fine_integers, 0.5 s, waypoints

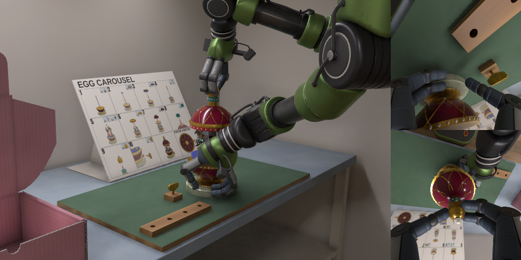R 516 27 256, 10 12 -99, -31 95 9, 18, tips 0 -18 128, 12 18 130, -12 16 130. L 485 90 32, 39 -8 -92, 69 68 23, 30, tips 0 24 130, 12 -23 130, -12 -23 131. Base. Camera -168 923 422, 62 -75 -22, -77 -64 3
51649,2670,25555,-4587,29804,1597,1775,0,-1782,12832,1152,1774,13045,-1152,1632,13043,48475,8981,3185,11073,25070,1223,3008,0,2405,12974,1151,-2331,13046,-1152,-2295,13065,0,0,0

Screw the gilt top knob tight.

51764,2798,25639,-11771,27993,1984,2535,0,-2146,12857,1152,2194,13060,-1152,1974,13072,48318,9139,2418,11131,25108,1429,3776,0,2399,12981,1151,-2342,13037,-1152,-3728,13766,-9,-3,1
